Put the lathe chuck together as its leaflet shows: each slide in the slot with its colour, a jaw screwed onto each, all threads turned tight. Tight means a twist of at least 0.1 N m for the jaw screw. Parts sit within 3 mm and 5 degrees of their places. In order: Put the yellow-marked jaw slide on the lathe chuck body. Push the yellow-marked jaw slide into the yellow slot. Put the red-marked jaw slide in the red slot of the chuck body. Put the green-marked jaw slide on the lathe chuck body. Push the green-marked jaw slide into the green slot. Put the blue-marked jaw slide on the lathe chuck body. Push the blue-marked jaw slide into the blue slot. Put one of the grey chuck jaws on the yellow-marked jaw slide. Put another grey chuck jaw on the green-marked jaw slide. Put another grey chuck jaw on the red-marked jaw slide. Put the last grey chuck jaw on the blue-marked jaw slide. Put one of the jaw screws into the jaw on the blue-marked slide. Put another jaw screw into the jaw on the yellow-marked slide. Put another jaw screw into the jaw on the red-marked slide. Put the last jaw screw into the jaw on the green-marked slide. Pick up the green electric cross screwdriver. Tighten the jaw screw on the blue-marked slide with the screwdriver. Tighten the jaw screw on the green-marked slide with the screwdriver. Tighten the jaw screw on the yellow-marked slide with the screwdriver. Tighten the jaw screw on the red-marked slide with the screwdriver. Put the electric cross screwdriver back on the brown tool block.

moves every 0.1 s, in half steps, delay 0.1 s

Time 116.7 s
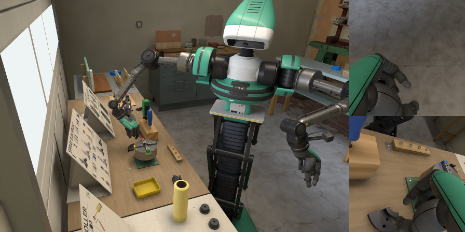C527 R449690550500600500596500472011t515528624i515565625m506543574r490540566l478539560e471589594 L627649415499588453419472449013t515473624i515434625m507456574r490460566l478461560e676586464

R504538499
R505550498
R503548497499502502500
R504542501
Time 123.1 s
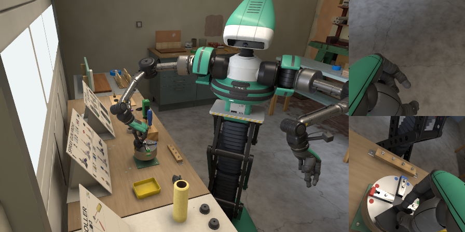C527 R464676520497600502598502519000t516536624i517556625m507545562r490543556l478542551e469598582 L627649415499588453419472449013t515473624i515434625m507456574r490460566l478461560e676586464

R506502502501498496500
R504502501501490496500
R499502502501488498500
R498502499500506500500
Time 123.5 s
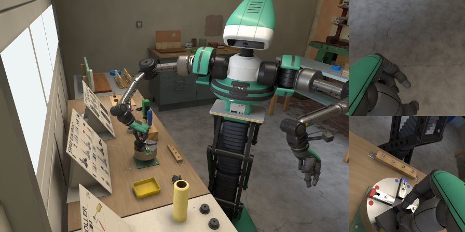C527 R465676520500600503597500523000t516536624i517556625m507545562r490543556l478542551e469598581 L627649415499588453419472449013t515473624i515434625m507456574r490460566l478461560e676586464

R501502498500524500500
R500504500500514500500
R499504502499494497500
hold
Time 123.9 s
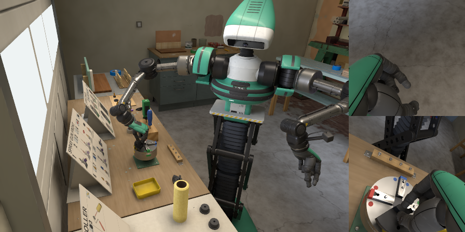C527 R464677520500600503599499516000t516536624i517556625m507545562r490543556l478542551e469598582 L627649416499588453419472449013t515473624i515434625m507456574r490460566l478461560e676586464

R500502500500496500500
hold
hold
R500500500502498501500
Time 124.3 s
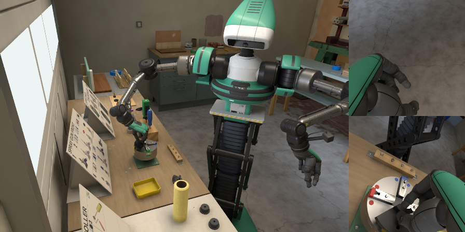C527 R464677520500600503598499519000t516536624i517556625m507545562r490543556l478542551e469599581 L627649415499588453419472449013t515473624i515434625m507456574r490460566l478461560e676586464

R500498500504496501500
R501498498504494501500
R501498498504494501500
R500502500
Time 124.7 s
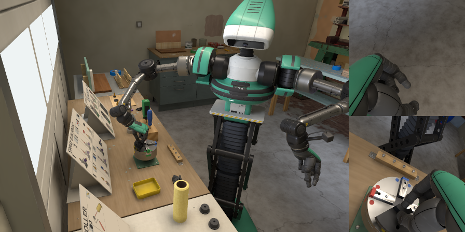C527 R464677520500600505598499522000t516536624i517556625m507545562r490543556l478542551e469599580 L627649415499588453419472449013t515473624i515434625m507456574r490460566l478461560e676586464

R500506500
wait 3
R502502501t500506498i500495498
R502500501t500499500i500499500
R500498500i500501500
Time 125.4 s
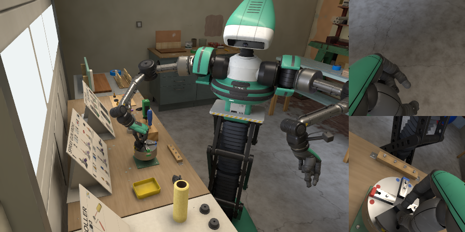C527 R464677520499600506597499523000t516536624i516556625m507545562r490543556l478542551e469600579 L627649415499588453419472449013t515473624i515434625m507456574r490460566l478461560e676586464

R500496500t500499500i500502500
Rt500498500i500502500
Rt500497500i500503500
hold
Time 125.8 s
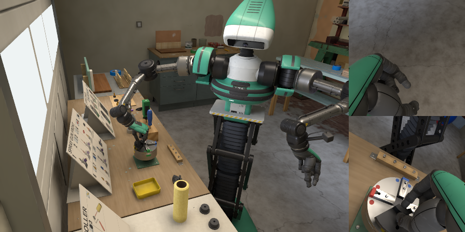C527 R464677520499600506597499523003t516534624i516559626m507545562r490543556l478542551e469600579 L627649415499588453419472449013t515473624i515434625m507456574r490460566l478461560e676586464

Ri500503500m500499505r500498503l501499504
R500496500t499498500i499503500m500499504r500497504l500499503
R503478497t499497501i499504500m500499507r500498506l501498505
R512460489502500501500l500500503
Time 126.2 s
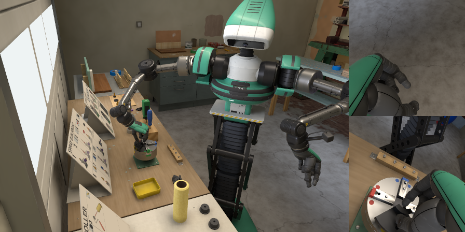C527 R464676520499600506597499523007t516531624i516563626m507544566r490540560l478540554e469600580 L627649415499588453419472449013t515473624i515434625m507456574r490460566l478461560e676586464

R533462471506500502500l500500503e496494486
R558474450510500501500t500499500m500500502r500500502l500500502
R577488430514500503500m500500502r500500502
R589496421516500503500m500500502r500500502l501500501
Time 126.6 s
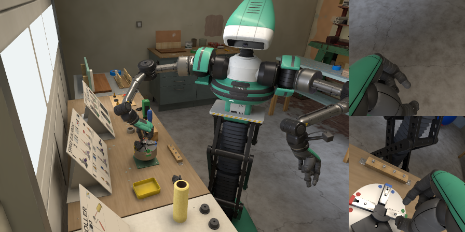C527 R473670513498599511597499523011t515529625i515565626m507543571r490540564l478540558e468599577 L627649416499588453419472449013t515473624i515434625m507456574r490460566l478461560e676586464

R592502418516500503500m500500502r500500502l501500501
R592504418514502503500m500500502
R591516422516502503500l500499501
R590532425515500505500
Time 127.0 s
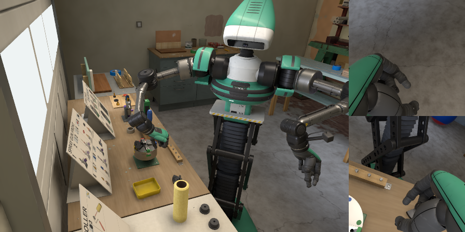C527 R492670497496597522598499522011t515528625i515565626m507543573r490540566l479540559e470607560 L627649415499588453419472449013t515473624i515434625m507456574r490460566l478461560e676586464

R581554431513500505500
R572566438513500505500
R558570448512500502500
R547564457509500503500
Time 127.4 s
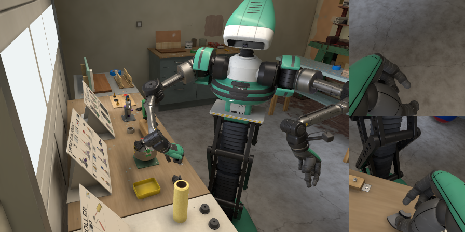C527 R508681483492594533597500522011t515528625i515565626m507543574r490540566l479539559e479616540 L627649415499588453419472449013t515473624i515434625m507456574r490460566l478461560e676586464

R536554470506500502500
R527540478504500501500
R514522490
hold
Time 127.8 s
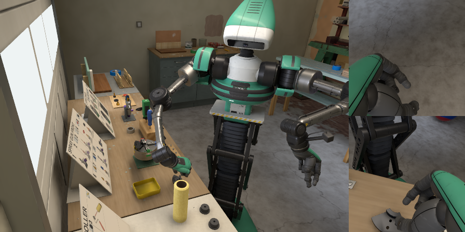C527 R515691477492592538598500522011t515528625i515565626m507543574r490540566l479539559e489621528 L627649415499588453419472449013t515473624i515434625m507456574r490460566l478461560e676586464

hold
R498500499
hold
hold
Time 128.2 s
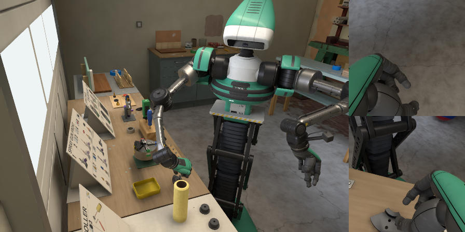C527 R515692477492592538598500522011t515528625i515565626m507543574r490540566l479539559e490622528 L627649416499588453419472449013t515473624i515434625m507456574r490460566l478461560e676586464

R500514511
R499530521502500501500
R500542525
R499544521499502502500
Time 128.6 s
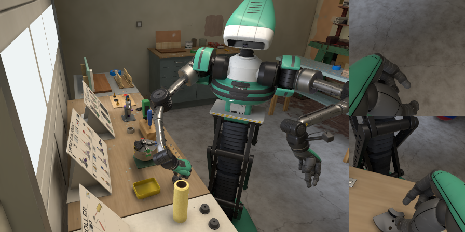C527 R515696480491592539598500522011t515528625i515565626m507543574r490540566l479539559e490623529 L627649415499588453419472449013t515473624i515434625m507456574r490460566l478461560e676586464

R500540513
R500532506
hold
R500504500
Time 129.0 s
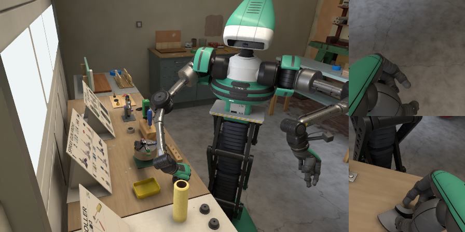C527 R515703482491592538598501521011t515528625i515565626m507543574r490540566l479539559e491626529 L627649415499588453419472449013t515473624i515434625m507456574r490460566l478461560e676586464

R500500500
hold
Rt500504500i500497500
Rt500506500i500494500
R500500500501502498500t500506500i500494500
Rt500506500i501494500
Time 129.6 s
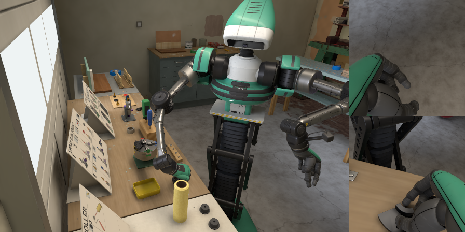C527 R515704482491592538598501521006t515531625i515562626m507543574r490540566l479539559e491626529 L627649415499588453419472449013t515473624i515434625m507456574r490460566l478461560e676586464

Rt500505500i501494500
R500500500t500505500i500499500
Rt500503498i501495498
Rt500508497i501491497m500500499r500500499l500500499
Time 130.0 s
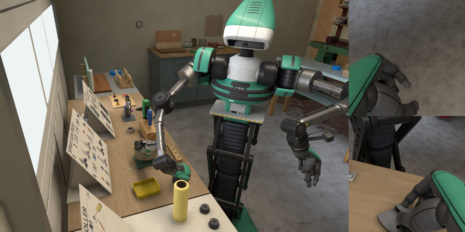C527 R515704482492592539598500520000t515536625i516558627m507543574r490540566l479539559e492626529 L627649415499588453419472449013t515473624i515434625m507456574r490460566l478461560e676586464

Rt500512495i502486495m500500497r500500497l501500497
Rt501513496
Rm500500497r500500497l501501497
Rm500500497r500500497
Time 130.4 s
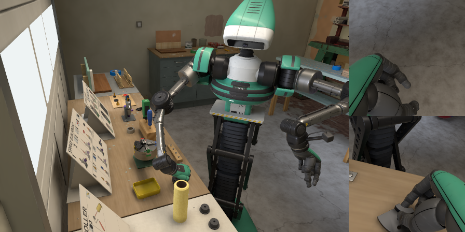C527 R515704482492592539598500520000t515537624i516557626m507543571r490540563l479539557e492626529 L627649415499588453419472449013t515473624i515434625m507456574r490460566l478461560e676586464

Rm500500497r500500497l500500498
Rm500500497r500500497l500500498
hold
R500496500500498500500m500500497r500501497l500501498
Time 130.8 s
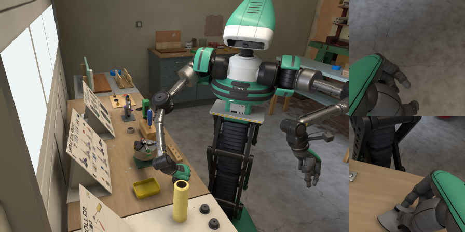C527 R515704482492592539598500520000t515537624i516557626m507544567r491540560l479540554e492626529 L627649415499588453419472449013t515473624i515434625m507456574r490460566l478461560e676586464

R499476502500494500500
R496454505500486500500m500500497l500501498
R490440509500472500500m500501498r499501499
R485434514500458500500
